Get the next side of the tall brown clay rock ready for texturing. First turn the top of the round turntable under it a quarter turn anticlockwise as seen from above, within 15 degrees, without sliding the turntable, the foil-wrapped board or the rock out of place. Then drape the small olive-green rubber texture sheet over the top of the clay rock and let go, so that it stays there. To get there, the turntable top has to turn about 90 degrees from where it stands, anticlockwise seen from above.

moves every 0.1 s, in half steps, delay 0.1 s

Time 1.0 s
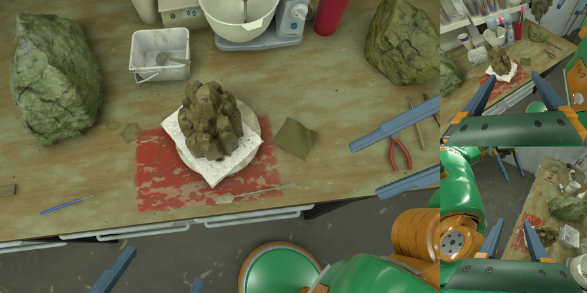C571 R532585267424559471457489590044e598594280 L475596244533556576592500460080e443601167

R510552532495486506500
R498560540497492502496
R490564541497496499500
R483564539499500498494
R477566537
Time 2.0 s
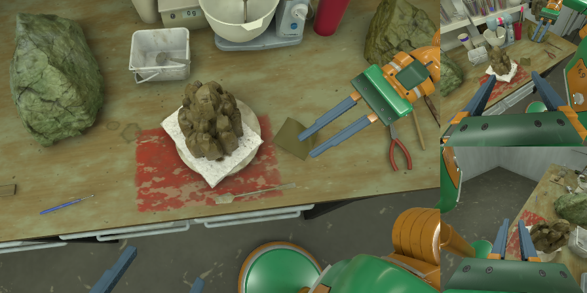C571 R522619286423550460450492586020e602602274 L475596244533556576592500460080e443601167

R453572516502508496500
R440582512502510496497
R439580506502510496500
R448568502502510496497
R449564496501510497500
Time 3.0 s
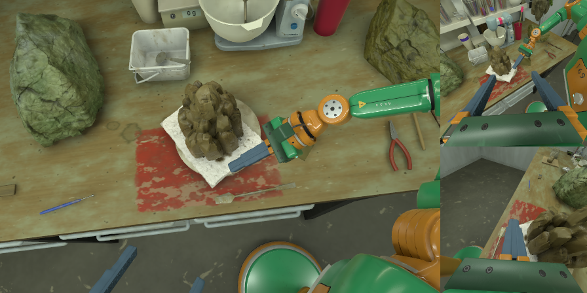C571 R490657287419553474466494594000e583599295 L475596244533556576592500460080e443601167

R442550479499520496500
R442548479498524494500e421524523
R447540483498528494500e413514518
R456532489498530494500e420510511
R465526495497532492500
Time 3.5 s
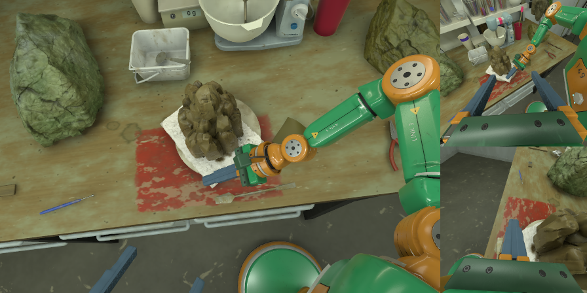C571 R474670284419558493489497599000e559604303 L475596244533556576592500460080e443601167

R473524499497534492500e443520498
R482520502495532493500e458522495
R491514504495526493500e468514495
R494508502498516497500
R499504498499506498500
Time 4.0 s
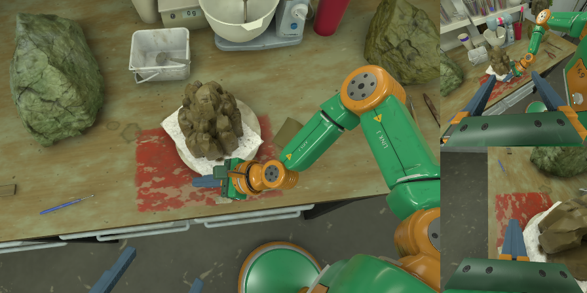C571 R469675285423563510513500599000e549607302 L475596244533556576592500460080e443601167

R502500499
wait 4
R501498497
hold
hold
R503502498
R502518496
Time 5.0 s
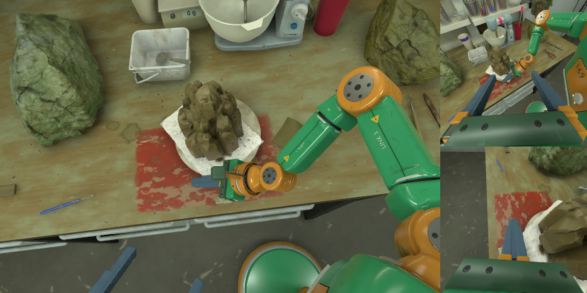C571 R469675285424564511514500599000e548607302 L475596244533556576592500460080e443601167

R499534496
R499540498
R499538498
R507530503
R518520505
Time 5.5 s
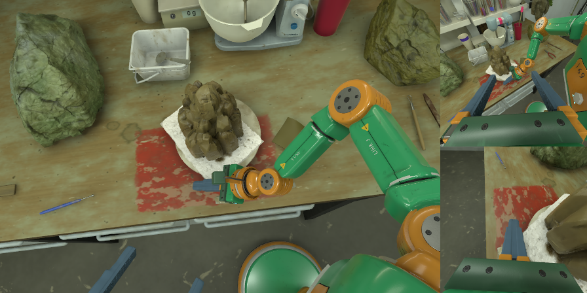C571 R468684285424564511514500599000e546613300 L475596244533556576592500460080e443601167

R532510500
R543502495
R552500494
R554500497
R554502501
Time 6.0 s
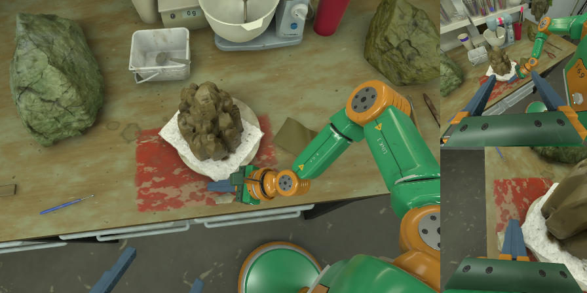C571 R480686284424564511515500599000e556615300 L475596244534556576591500460080e443601167

R555502506501500497500
R553502510
R551502514
R551502518
R550500524
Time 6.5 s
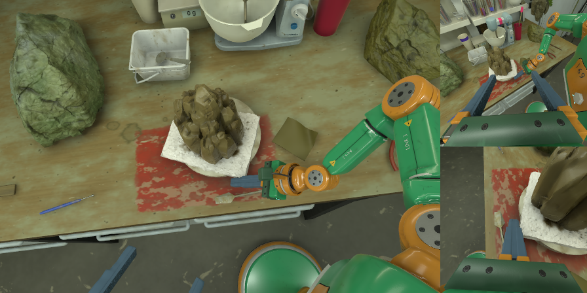C571 R492686287424564511515500599000e567612299 L475596244534556576591500460080e443601167

R548500528
R545500530
R541502535501500497500
R539502536
R536502538
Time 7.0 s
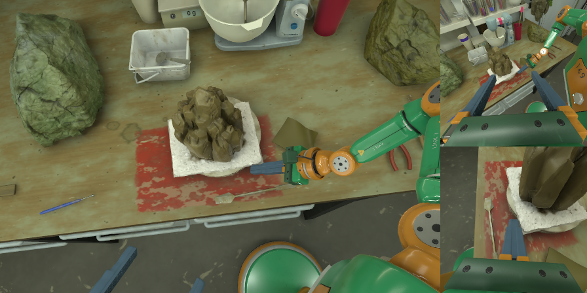C571 R504686296424565511514500599000e578607297 L475596244533556576592500460080e443601167

R532502539
R527502535
R522500531
R516500530502502499500
R513500525
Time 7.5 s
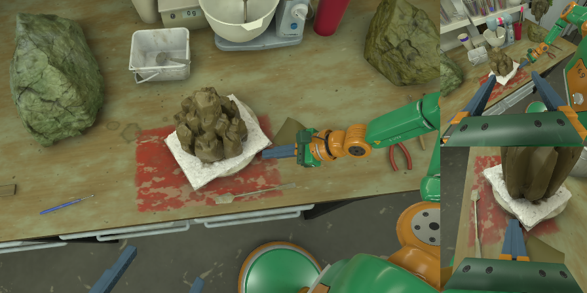C571 R511686305424565511514500599000e582604295 L475596244533556576592500460080e443601167

R511500519
R507500514499500498500
R503500508
R501498502502500499500
hold
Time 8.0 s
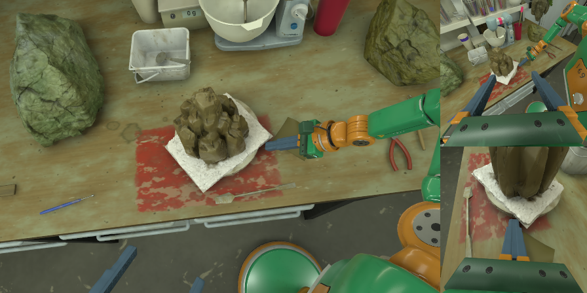C571 R513686310425565511515500599000e582604295 L475596244533556576592500460080e443601167

hold
R508476490
R520456486500504500527
R540460499500514500500
R559476515501524502540
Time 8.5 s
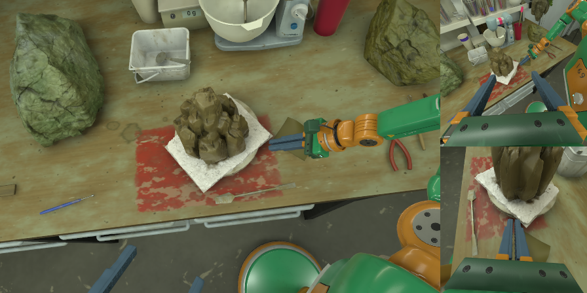C571 R516680309426566513517500598015e587600292 L475596244534556576591500460080e443601167

R567490527501530502530
R564500533500532500526
R553504531500528500500
R539502522500520500500
R522500511500510500500
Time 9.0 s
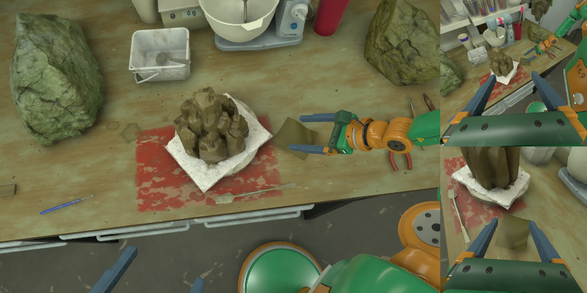C571 R533679317432565533544500590070e593594286 L475596244533556576592500460080e443601167

R508500502
hold
hold
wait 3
R498498497
hold
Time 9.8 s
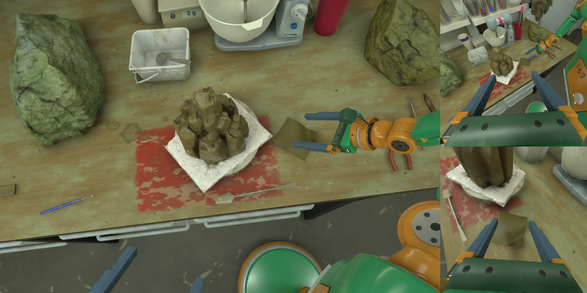C571 R534679317432565534545500589070e594594286 L475596244533556576592500460080e443601167

hold
hold
R494522499
R489542498
R488548496
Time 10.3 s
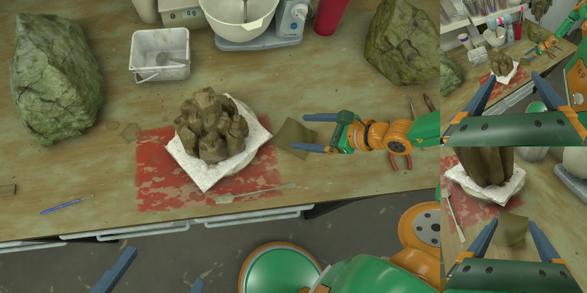C571 R532684317432565534545500589070e590598289 L475596244533556576592500460080e443601167

R493544497
R498536497
R501526497
R502514496
hold
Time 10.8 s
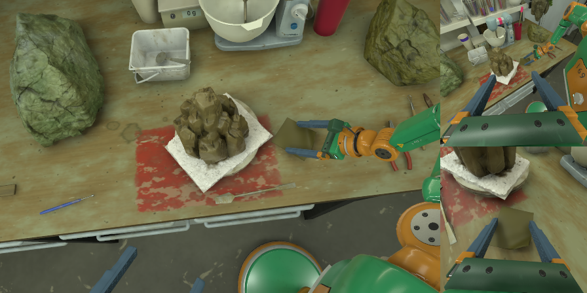C571 R531691317431564534545500589070e585604293 L475596244533556576592500460080e443601167

hold
hold
R503512498499500496496
hold
R503512501499500496496
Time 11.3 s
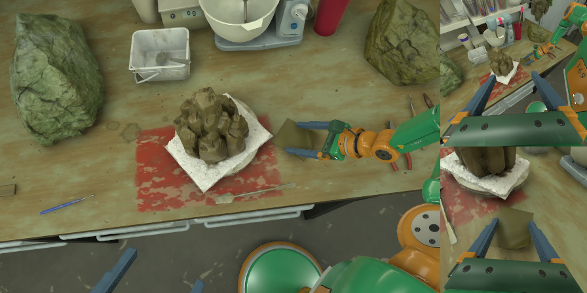C571 R531691317431564535545501589066e585604293 L475596244533556576592500460080e443601167

R503512501
R504512502499500496496
hold
R505512504499500496496
hold
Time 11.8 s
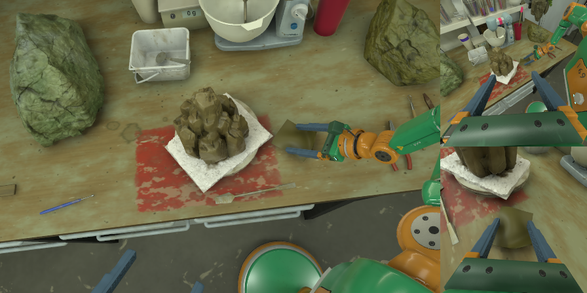C571 R531691317431564535546501589058e584604293 L475596243533556576592500460080e443601167

R505512504499500496496
hold
R506512505499500496496
hold
R505512504499500496496
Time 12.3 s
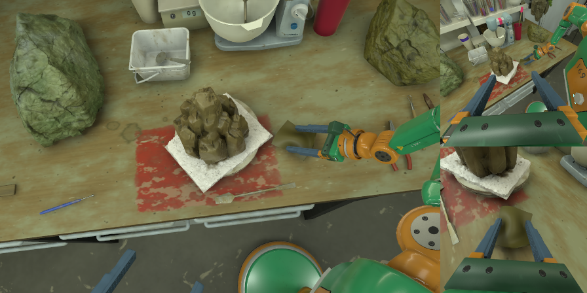C571 R531691317431564535545501589053e584604293 L475596243533556576592500460080e443601167

hold
R506512505499500496496
hold
R506512505501500497496
hold
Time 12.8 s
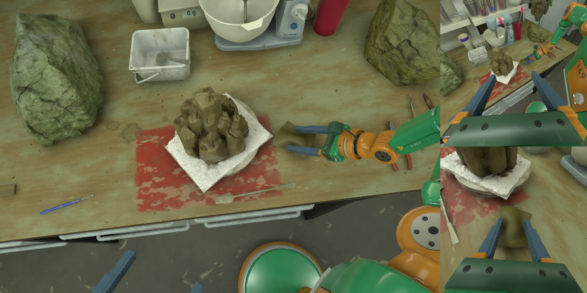C571 R531691317431564535545500589044e585604293 L475596243533556576592500460080e443601167

R506512505499500496496
hold
R505512504499500496496
hold
R505512504499500496496
